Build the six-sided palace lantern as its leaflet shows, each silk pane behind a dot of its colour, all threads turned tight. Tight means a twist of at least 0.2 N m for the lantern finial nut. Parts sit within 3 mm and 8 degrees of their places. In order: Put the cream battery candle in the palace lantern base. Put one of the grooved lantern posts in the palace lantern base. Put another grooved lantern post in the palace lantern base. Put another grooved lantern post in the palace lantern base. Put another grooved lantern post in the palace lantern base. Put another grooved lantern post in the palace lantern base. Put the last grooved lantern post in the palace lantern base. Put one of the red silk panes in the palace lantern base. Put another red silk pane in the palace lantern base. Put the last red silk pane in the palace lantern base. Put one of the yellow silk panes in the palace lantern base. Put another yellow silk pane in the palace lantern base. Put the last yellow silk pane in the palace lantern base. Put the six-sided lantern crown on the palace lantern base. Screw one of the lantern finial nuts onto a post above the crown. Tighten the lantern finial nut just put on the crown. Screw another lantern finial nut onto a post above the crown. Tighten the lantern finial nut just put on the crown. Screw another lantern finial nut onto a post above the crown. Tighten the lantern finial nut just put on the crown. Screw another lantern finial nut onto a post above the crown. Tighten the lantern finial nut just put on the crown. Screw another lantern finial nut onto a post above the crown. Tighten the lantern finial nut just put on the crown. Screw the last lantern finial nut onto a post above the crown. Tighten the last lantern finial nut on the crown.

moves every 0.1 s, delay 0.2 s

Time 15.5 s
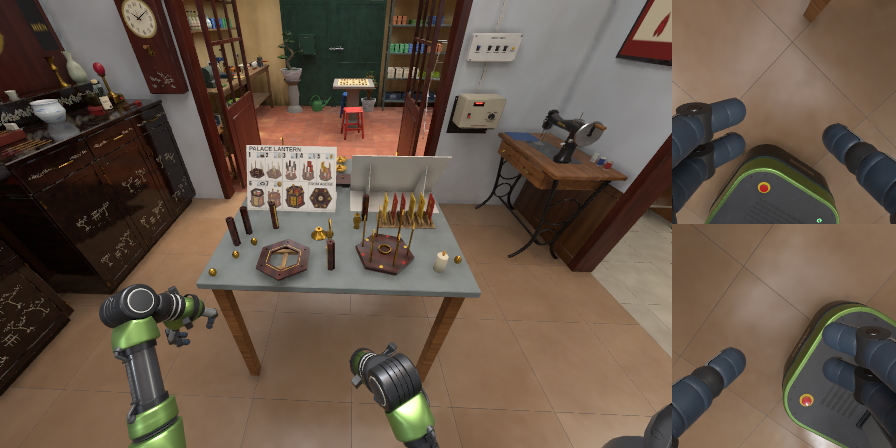C538 R523686318513598511566499425046t500468646i512531647m488531646e563663227 L404671346490599513580500559046t500532646i512469647m488469647e430660261 E494538

R501474499e499475500 L500474499e500474500
R501474500e499475500 L500474499e500474500
R500473500e499475501 L501473499e500474501
R500474499e499475501 L501474499e500474501
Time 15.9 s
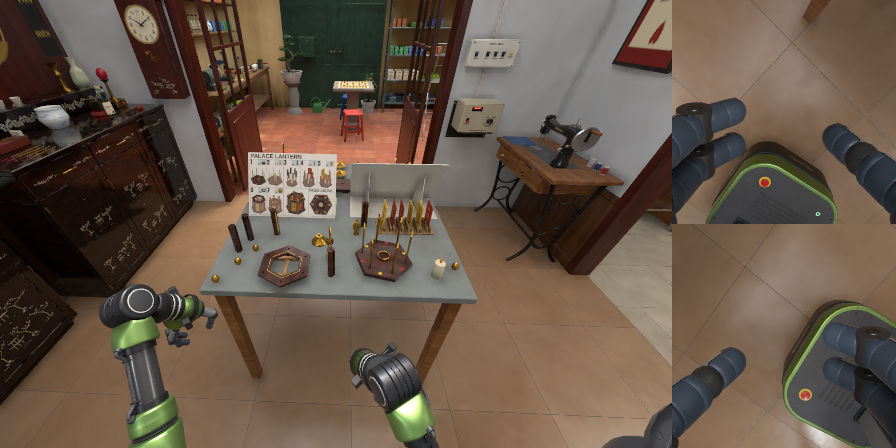C538 R523686318514598511566499425046t500468646i512531647m488531646e563662227 L404671346490599513580500559046t500532646i512469647m488469647e430659261 E494538

R500475499e500475500 L501474499e500475501
R500476499e500475500 L500475499e500475500
R501476499e500475500 L500475499e500475500
R501475499e499475500 L500475499e500475500
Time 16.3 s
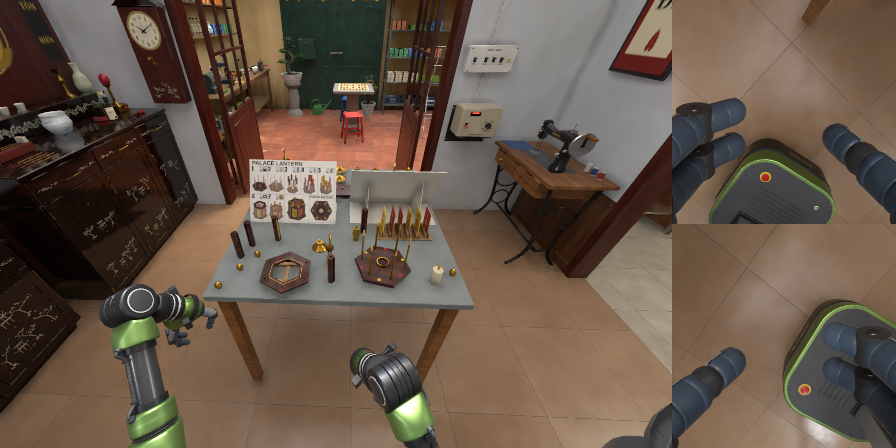C538 R523686318514598511566499425046t500468646i512531647m488531646e563662227 L404671346490599513580500559046t500532646i512469647m488469647e430659261 E494538

R501475499e499475500 L501475499e500475500
R500475499e499475500 L501475499e500475501
R500475499e499475501 L501475499e500475501
R500475499e499475500 L500474499e500475501
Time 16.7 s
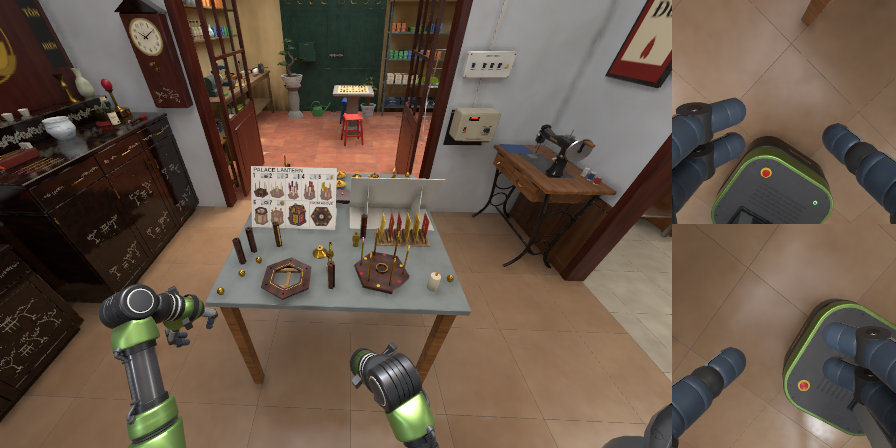C538 R523686318514598511566499425046t500468646i512531647m488531646e563663227 L404671345490599513580500559046t500532646i512469647m488469647e430660261 E494538

R501475499e499475500 L500474499e500474501
R501473499e499475501 L500473499e499474501
R501474499e499475501 L501474499e500474501
R500474499e499475501 L501474499e500474501
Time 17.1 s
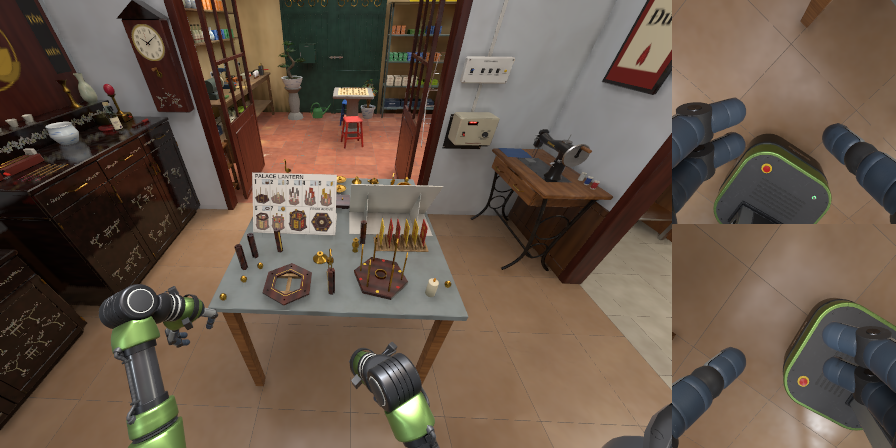C538 R523686318514598511566499425046t500468646i512531647m488531646e563663227 L404671345490599513580500559046t500532646i512469647m488469647e430660261 E494538

R500474499e499475501 L501474499e500474501
R500475499e499475501 L500474499e500474501
R501474499e499475501 L500474499e500474501
R501476499e499475500 L500475499e500474500
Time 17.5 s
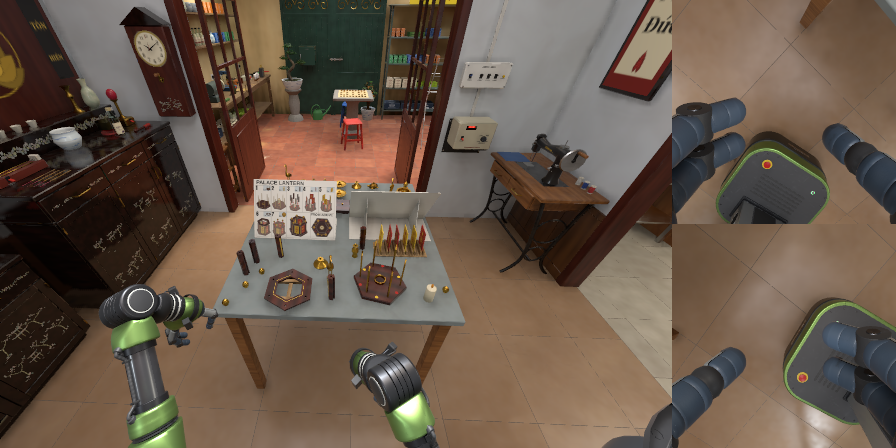C538 R523686318514598511566499425046t500468646i512531647m488531646e563663227 L404671345490599513580500559046t500532646i512469647m488469647e430660261 E494538

R501475499e499475500 L501475499e500474500
R500475499e499475500 L501475499e500474500
R500473499e499475501 L501473499e500474501
R500474499e499475501 L501474499e500474501
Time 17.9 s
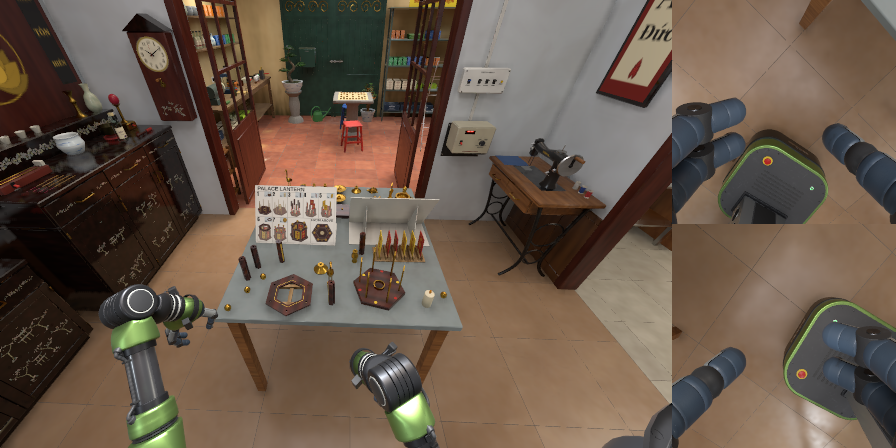C538 R523686318514598511566499425046t500468646i512531647m488531646e563662227 L404671345490599513580500559046t500532646i512469647m488469647e430659261 E494538

R501475499e499475500 L500474499e500474501
R501474499e499475501 L500474499e500474501
R501474499e499475501 L500473499e500474501
R500474499e499475501 L501474499e500474501
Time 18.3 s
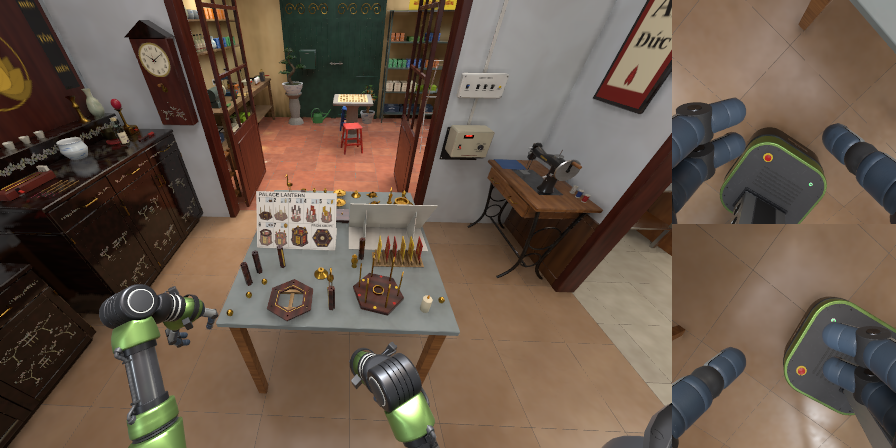C538 R523686318514598511566499425046t500468646i512531647m488531646e563663227 L404671345490599513580500559046t500532646i512469647m488469647e430660261 E494538

R500475499e499475500 L501474499e500474501
R500476499e500475500 L501476499e500475500
R501478499e500475499 L501478499e501475499
R501482499e500475498 L501481499e501477498
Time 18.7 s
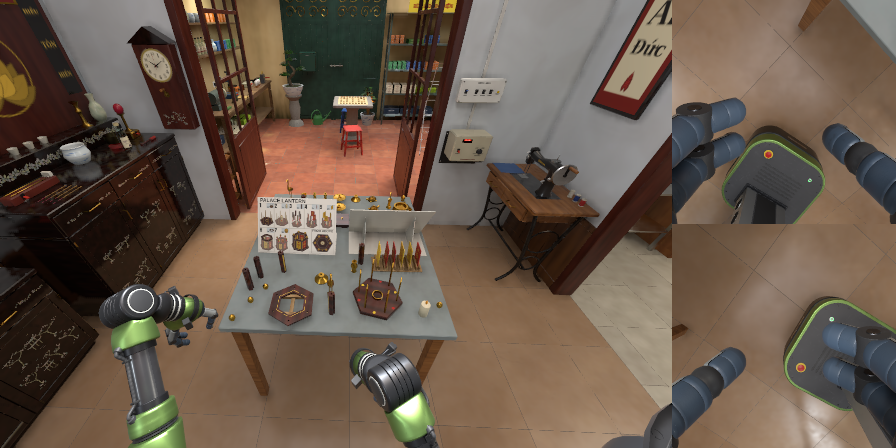C538 R523686318513598511566499425046t500468646i512531647m488531646e563662227 L404671346490599513580500559046t500532646i512469647m488469647e430659261 E494538

R501486499e500481499 L500485499e501482499
R501490499e500488500 L500489499e500488500
R500494499e499495500 Le500494500
hold
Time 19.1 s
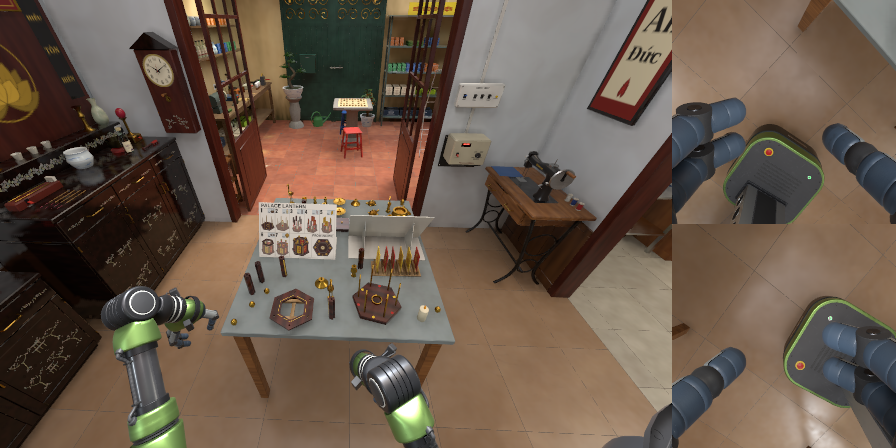C538 R523688318514598511566499425046t500468646i512531647m488531646e564663227 L404673346490599513581500559046t500532646i512469647m488469647e430660260 E494538

hold
hold
hold
B504503499
B511508498
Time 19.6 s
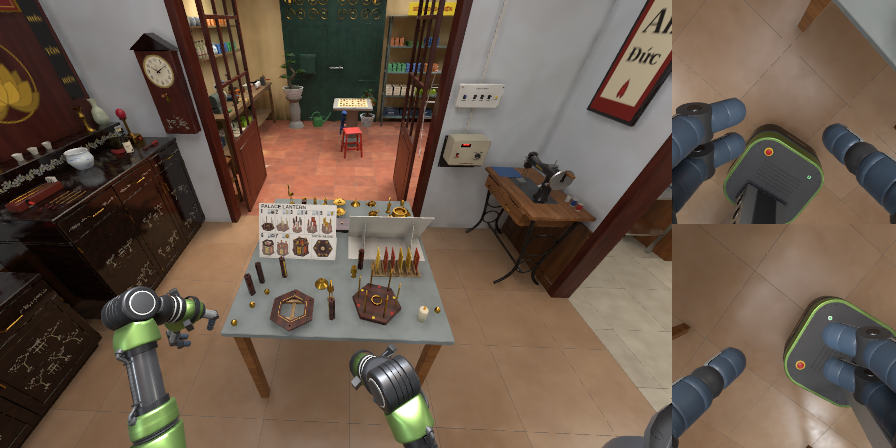C538 R523688318514598511566499425046t500468646i512531647m488531646e564662226 L404673346490599513580500559046t500532646i512469647m488469647e430659260 E494538

B519513496
B525518494
L497502503 B531523493
B537527492
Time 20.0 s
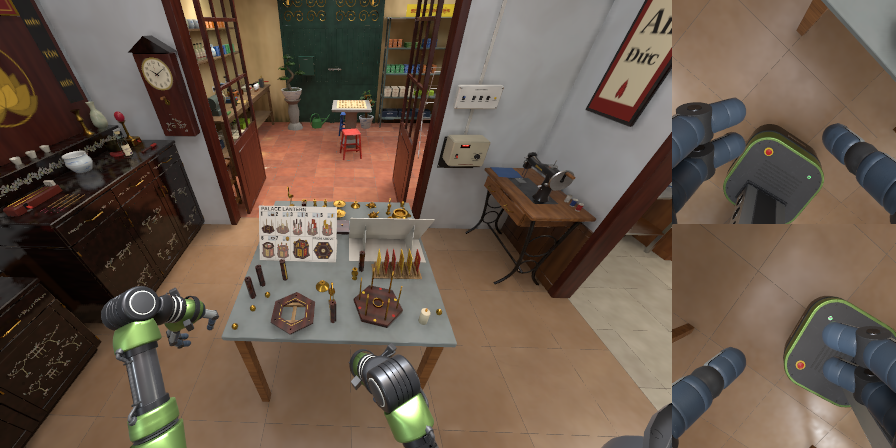C538 R522688319513598511566500425046t500468646i512531647m488531646e563662227 L403672346489598514580500559046t500532646i512469647m488469647e430659261 E494538

B543530491
B548533489
B551536488
B554538488
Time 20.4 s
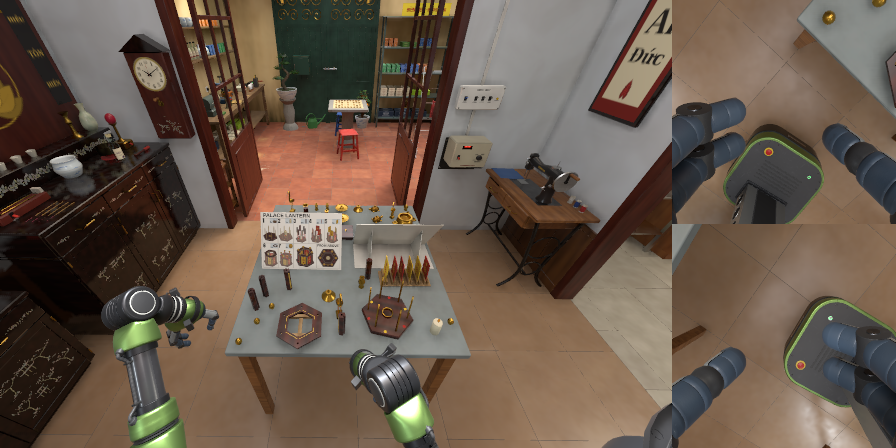C538 R523688319513598511566499425046t500468646i512531647m488531646e563662227 L404672346490599514580500559046t500532646i512469647m488469647e430659261 E494538

B557540488
B559541487
B559541487
B558541487
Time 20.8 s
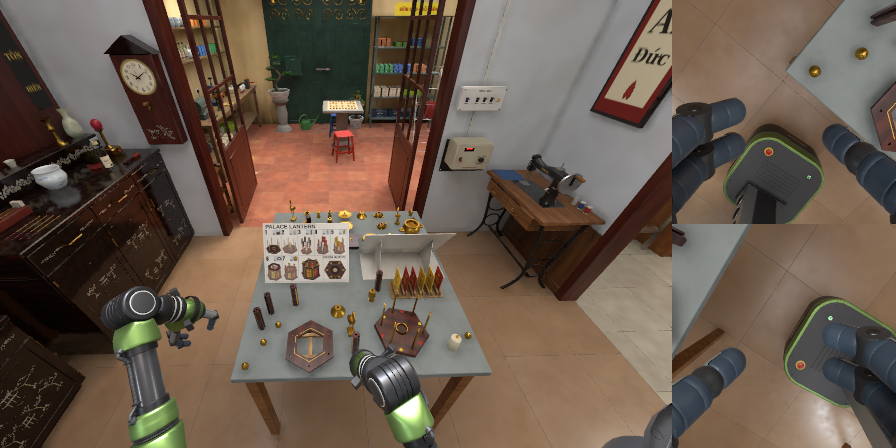C538 R523688319513598511566499425046t500468646i512531647m488531646e563662227 L404673346490599513580500559046t500532646i512469647m488469647e430659261 E494538

B557541487
B556540487
B553537488
B549535489
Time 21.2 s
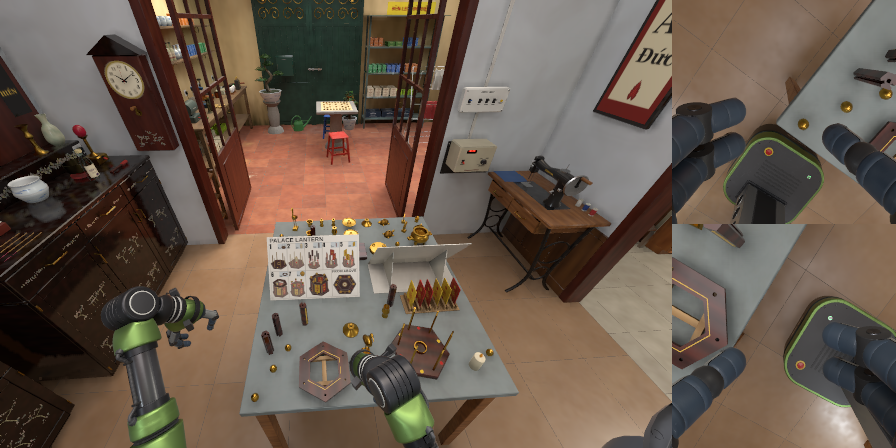C538 R523688318514598511566499425046t500468646i512531647m488531646e564662226 L404673345490599513580500559046t500532646i512469647m488469647e431659260 E494538

B545532490
B541528491
B535524493
R503499498 B528520494
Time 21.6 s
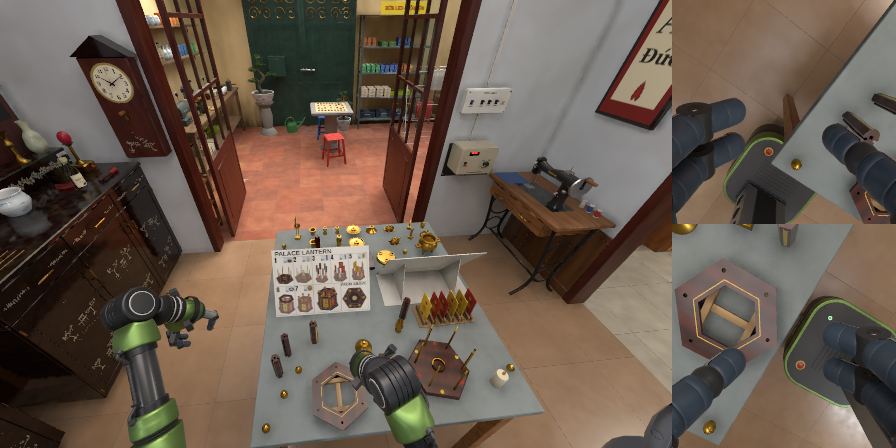C539 R523688318514598511566499425046t500468646i512531647m488531646e565662226 L405673345490599513580500559046t500532646i512469647m488469647e431659259 E494538

B521516495
B515511496
B508506498
hold
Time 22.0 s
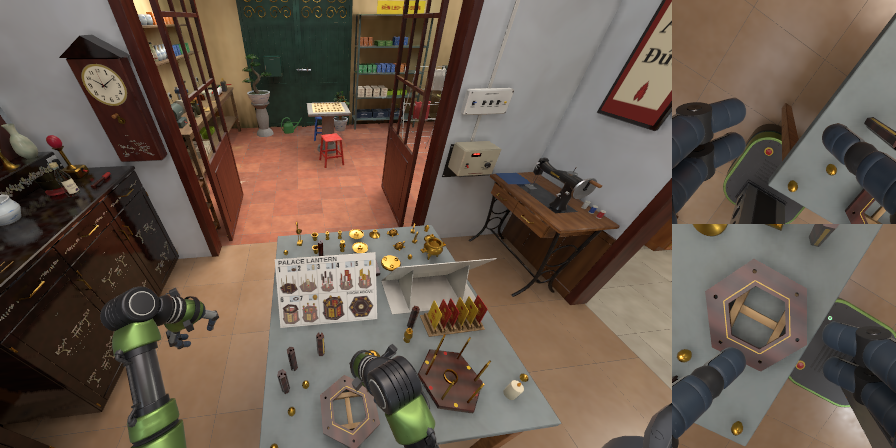C539 R523688317514598511566499425046t500468646i512531647m488531646e565662224 L405673345490599513580500559046t500532646i512469647m488469647e432659258 E494538

hold
hold
hold
hold
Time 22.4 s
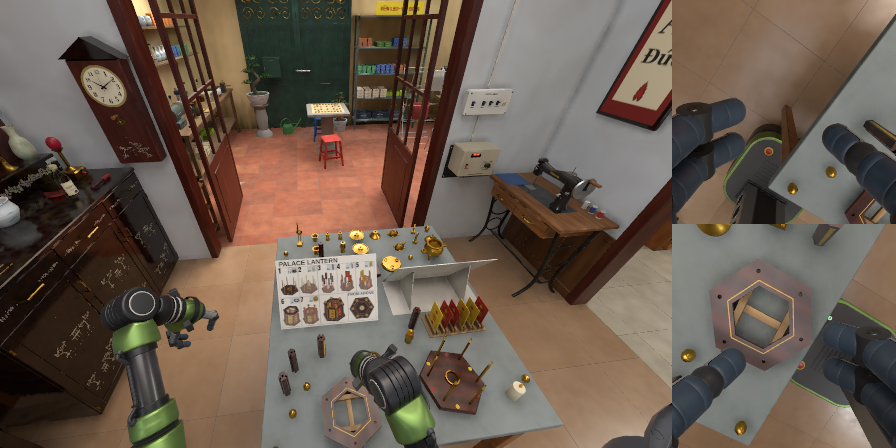C538 R523688318513598511566499425046t500468646i512531647m488531646e563662227 L404672345490599514580500559046t500532646i512469647m488469647e430659260 E494538

hold
hold
hold
hold
